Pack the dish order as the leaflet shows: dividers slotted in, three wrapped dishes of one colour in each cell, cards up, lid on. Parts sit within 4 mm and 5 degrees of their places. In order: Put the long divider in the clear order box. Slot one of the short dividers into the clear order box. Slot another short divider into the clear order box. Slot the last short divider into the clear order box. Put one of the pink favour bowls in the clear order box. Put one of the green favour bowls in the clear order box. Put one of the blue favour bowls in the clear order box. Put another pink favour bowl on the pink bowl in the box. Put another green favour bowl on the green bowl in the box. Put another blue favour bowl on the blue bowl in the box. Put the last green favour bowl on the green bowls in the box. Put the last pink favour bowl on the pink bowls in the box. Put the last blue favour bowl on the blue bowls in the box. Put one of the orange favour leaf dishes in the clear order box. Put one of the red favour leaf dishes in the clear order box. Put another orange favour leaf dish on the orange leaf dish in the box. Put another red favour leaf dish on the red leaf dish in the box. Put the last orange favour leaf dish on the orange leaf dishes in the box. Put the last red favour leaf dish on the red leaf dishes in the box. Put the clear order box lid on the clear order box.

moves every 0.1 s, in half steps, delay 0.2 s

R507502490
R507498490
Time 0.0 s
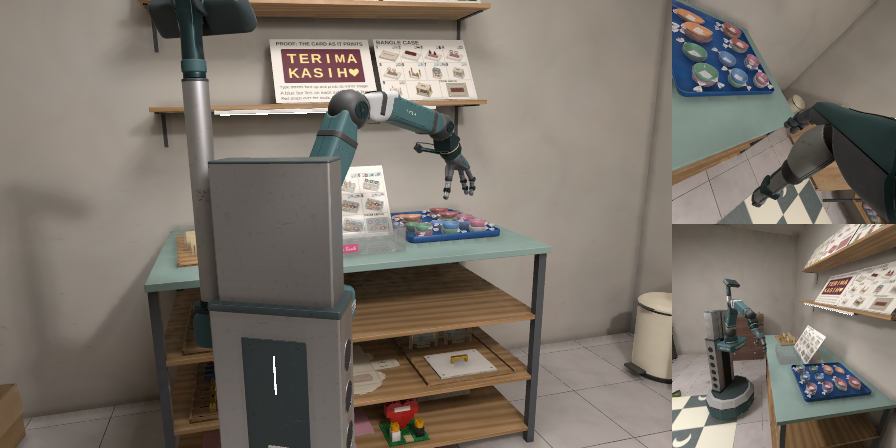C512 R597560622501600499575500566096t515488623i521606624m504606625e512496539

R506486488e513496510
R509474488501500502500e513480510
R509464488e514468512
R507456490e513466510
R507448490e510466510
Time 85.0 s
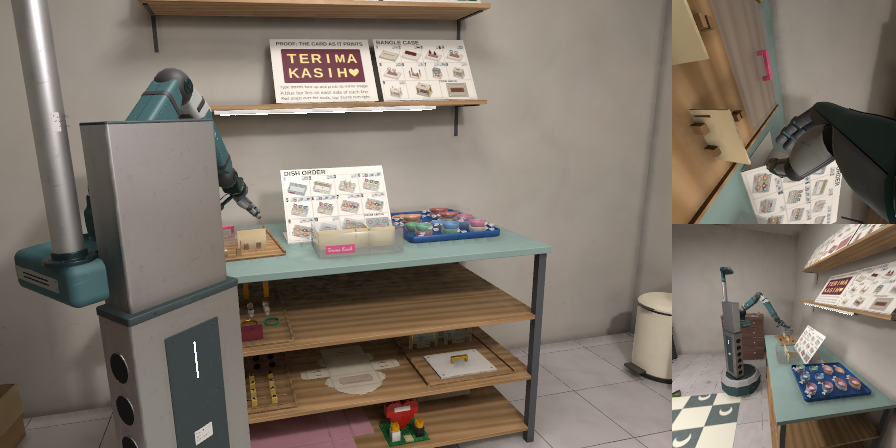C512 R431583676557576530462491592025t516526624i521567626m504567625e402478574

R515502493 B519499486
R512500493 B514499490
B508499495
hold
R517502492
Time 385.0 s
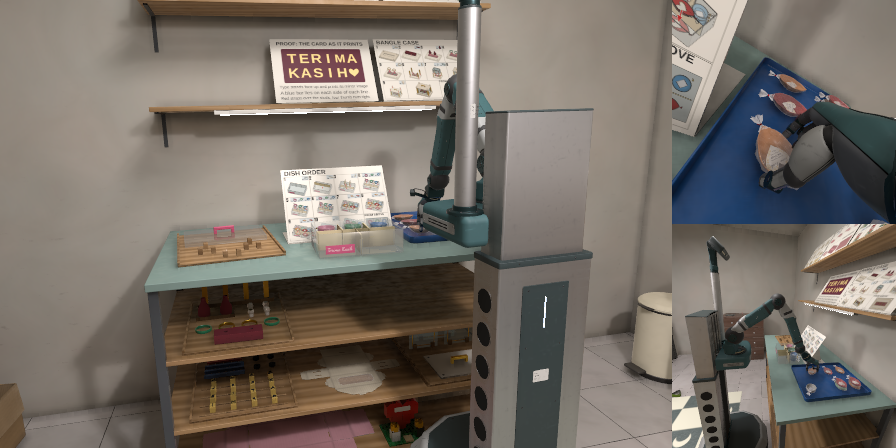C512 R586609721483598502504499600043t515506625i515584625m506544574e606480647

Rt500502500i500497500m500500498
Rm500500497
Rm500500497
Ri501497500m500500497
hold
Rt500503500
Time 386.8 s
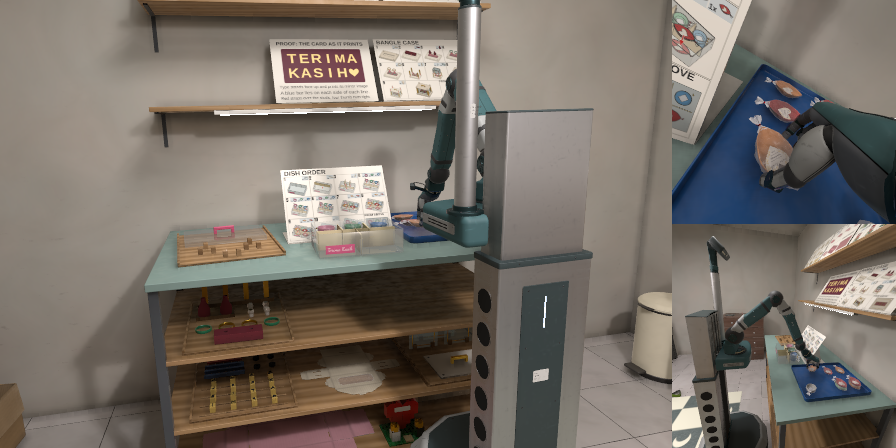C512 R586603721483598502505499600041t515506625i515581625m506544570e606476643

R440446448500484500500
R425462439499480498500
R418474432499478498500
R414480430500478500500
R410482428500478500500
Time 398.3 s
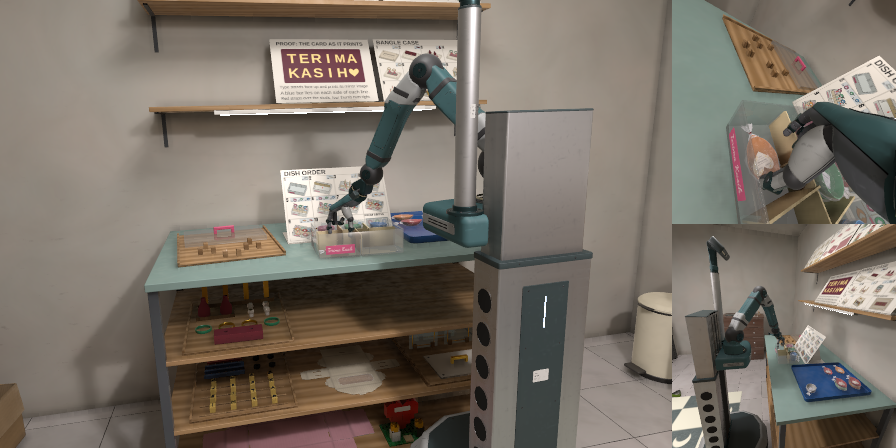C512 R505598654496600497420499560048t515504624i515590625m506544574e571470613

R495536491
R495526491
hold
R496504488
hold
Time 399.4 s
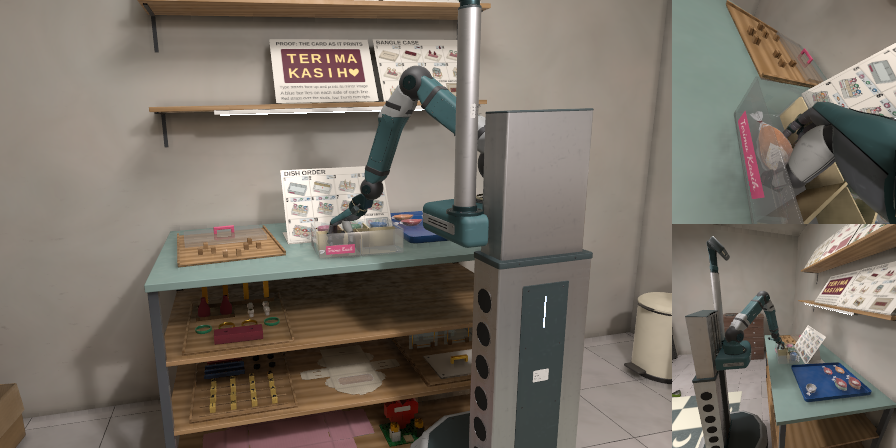C512 R505608654496600497420499560040t515509624i515586625m506544574e565476617

Rt500503500i500497500m500500499
Rm500500497
hold
Rm500500497
hold
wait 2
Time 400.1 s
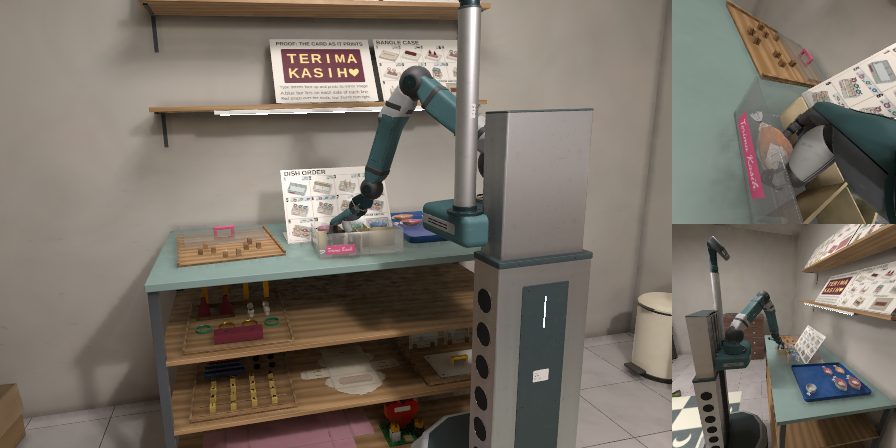C512 R505608654496600497420499560039t515510624i515585625m506544570e565476617

hold
hold
R494498489
R494494489
R496494488
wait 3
R495502491502500499500
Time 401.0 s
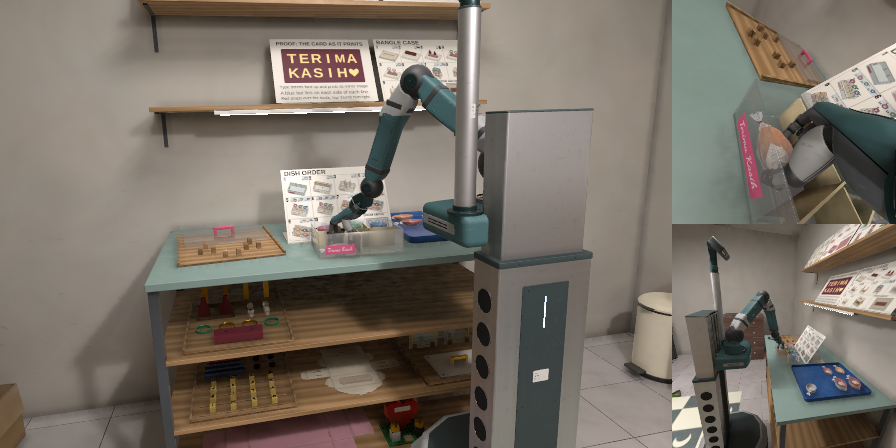C512 R505607653496600497420499560039t515510624i515585625m506544570e566476616

R495506491
R495508491
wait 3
Rt500502500i500498500
Rt500501500i500499500
Rt500498500i500502500
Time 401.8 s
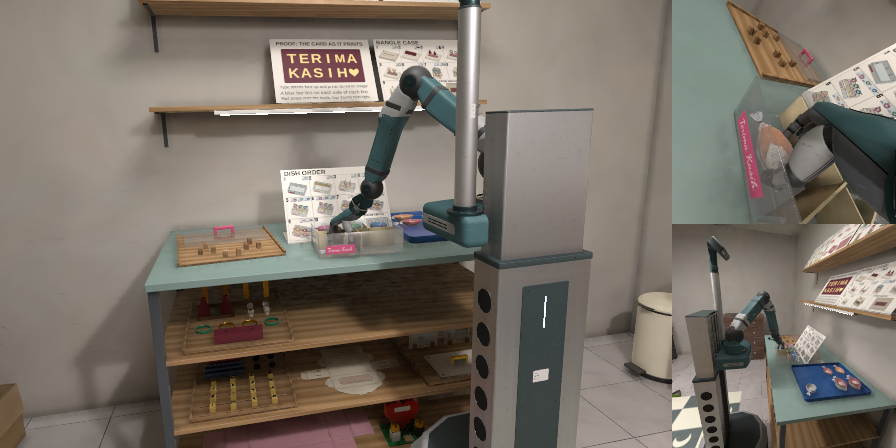C512 R505608654497600497420499559039t515510624i515585625m506544570e565476617

Rt500497500i500503500
hold
Rt500498500i500501500m500500501
R494496489t500498500m500500502
R494486489m500500503
R496470488m500500503
R497452490
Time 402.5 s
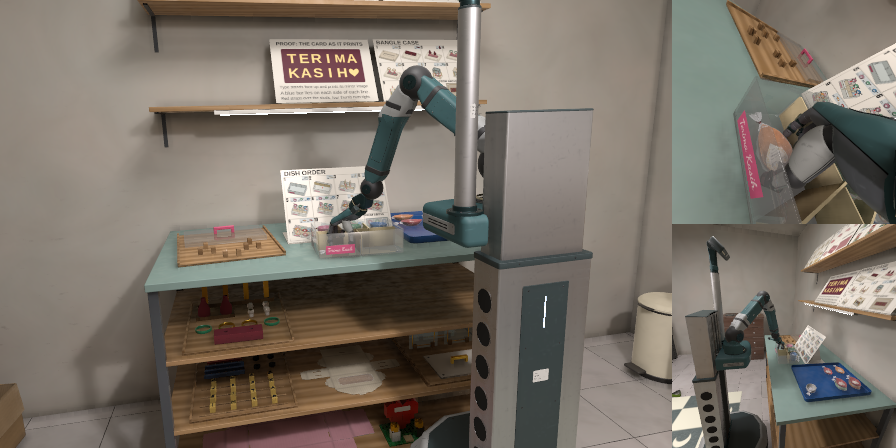C512 R505608654497600497420499559044t515507624i515588625m506544571e566476617

R494438489
R494432489
R494436489
R494452489
R494472489
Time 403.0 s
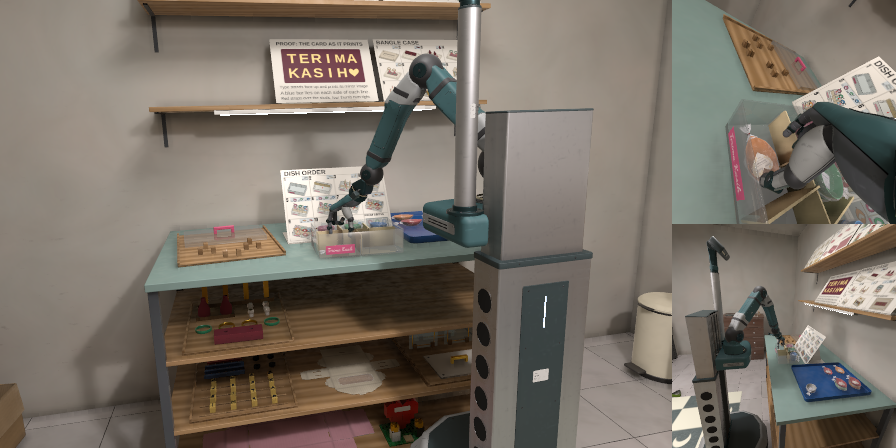C512 R505594654496600498420499559044t515506624i515588625m506544574e573468612

R494490489
hold
R496500488
hold
R495502486503498500500t500510500i500490500
R493504488506494498500t500504500i500496500
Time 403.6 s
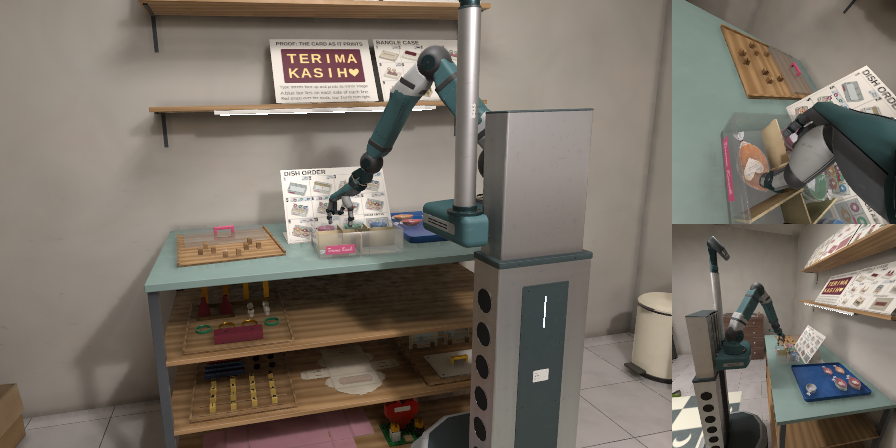C512 R506587654497600497420499559044t515506624i515588625m506544574e577464609

R493504488509488495500
R495506486512482493500t500503500i500496500
R495508484515478491500
R495508484517476489500
R493512485517476492500t500501500
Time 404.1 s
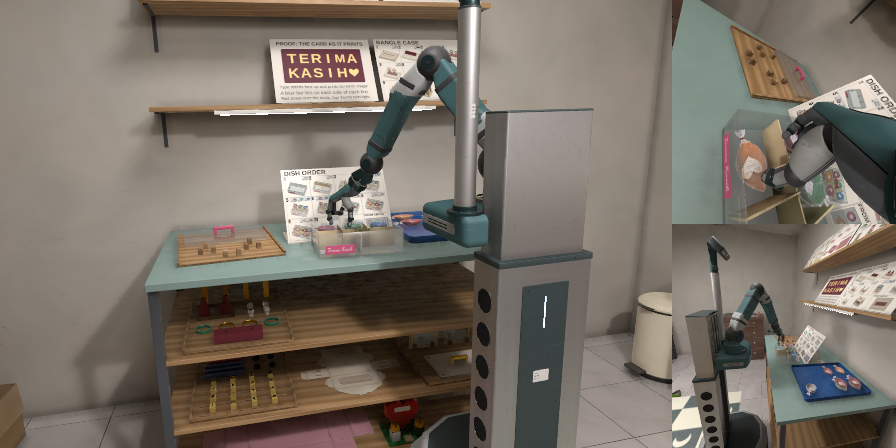C512 R506588654499600503415498552036t515511624i515582625m506544574e577464609

R495518486515480493500t501503500i501496500m500500499
R495526486511486494500t500501500i500498500m500500501
R495536486t500501500i500501500m500500501
R496542488i500502500
R496546488i500501500
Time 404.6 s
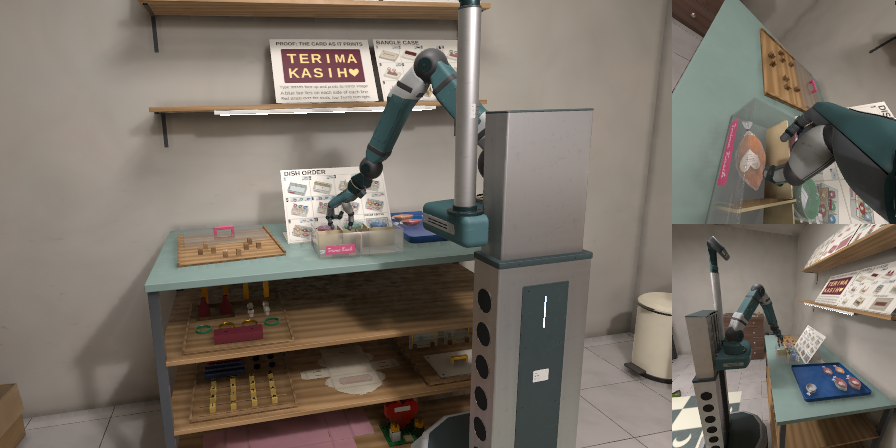C512 R506591654504599516406498535029t515515624i515576626m506544573e574466610

R494544489
R496538488
R496530488
R496524488
R494516489
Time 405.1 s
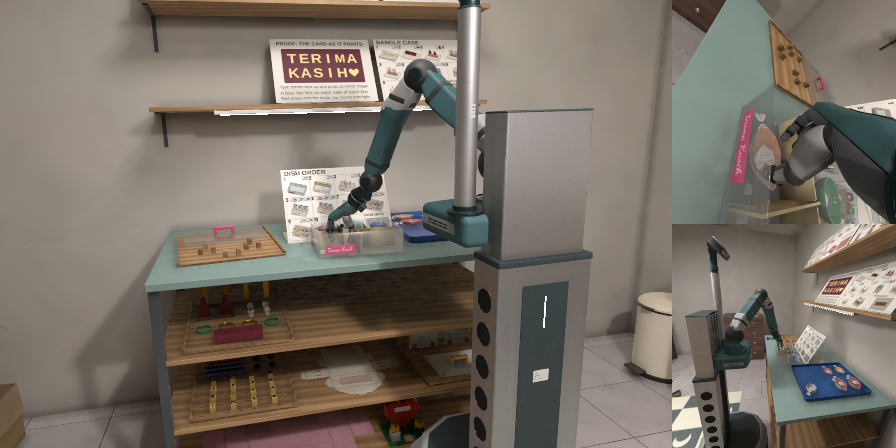C512 R506603654504599517406499533030t515516624i515577626m506544574e568473614

hold
hold
Rt500501500
hold
R494502489498504501500
R495502491496508501500
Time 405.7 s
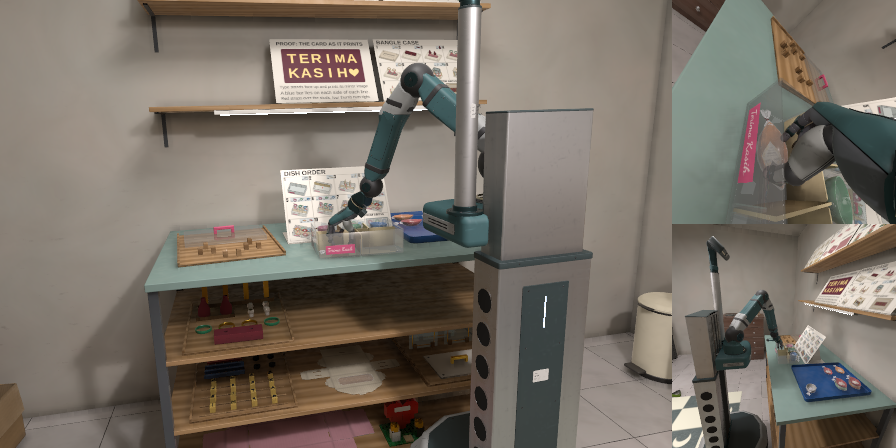C512 R506606653504599517406498533030t515516624i515577625m506544574e566475615

R497502492492514503500i500501500
R497502492491518505500
R497502492489518506500
R497502492489518506500
R497502492491518505500
